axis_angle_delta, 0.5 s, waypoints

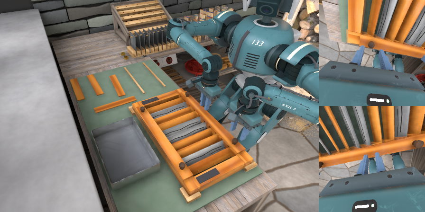R 371 82 911, 0 0 -100, 0 -100 0, 20. L 366 281 925, -1 -1 -100, 0 -100 1, 42. Base. Camera 888 642 1544, -35 -67 -66, -89 46 0

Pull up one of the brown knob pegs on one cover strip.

right position: -0.1 0.1 -4.8
left position: 0.2 0.2 -4.2; rotation: 0.83 0.25 0.49 0.9
base: 0.0 0.0 0.0
